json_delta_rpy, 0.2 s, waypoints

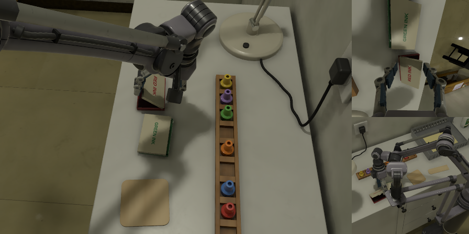R 288 405 49, -33 6 -94, -94 -5 33, 65. Camera 354 -64 669, -2 55 -84, 100 7 2

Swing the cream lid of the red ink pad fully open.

{"arm": {"position": {"x": -3.6, "y": -0.5, "z": 4.0}, "rotation": {"roll": 3.0, "pitch": -8.7, "yaw": -0.7}, "grip": 0.57}}
